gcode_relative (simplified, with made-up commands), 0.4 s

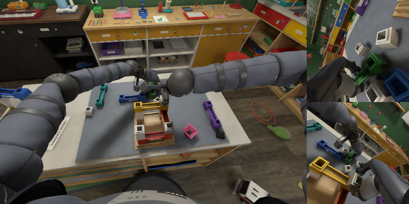R 475 -20 170, -1 1 -100, 99 16 -1, 30, tips 16 22 124, 23 68 125, 6 68 125, -11 43 56, -22 42 51. L 697 56 33, 37 7 -93, -17 99 0, 25, tips 15 -26 125, 24 -66 125, 6 -66 125, -10 -41 66, -22 -39 60. Base. Head 4 53. Camera 124 5 610, 60 4 -80, 7 -100 0

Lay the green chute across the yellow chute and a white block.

T1 G91 G1 X0.0 Y0.0 Z0.0 A0.0 B0.0 C0.0 S15.5
T1 M100 (thumb) -1.2 0.0 0.0
T2 G91 G1 X0.0 Y0.0 Z0.0 A0.0 B0.0 C0.0 S7.8
T2 M100 (thumb) 1.0 -15.2 -6.2
T2 M100 (index) -1.1 9.2 -3.2
T2 M100 (middle) -0.3 8.5 -3.3
T2 M100 (ring) 0.0 0.0 -4.4
T2 M100 (little) 1.4 0.0 -3.6
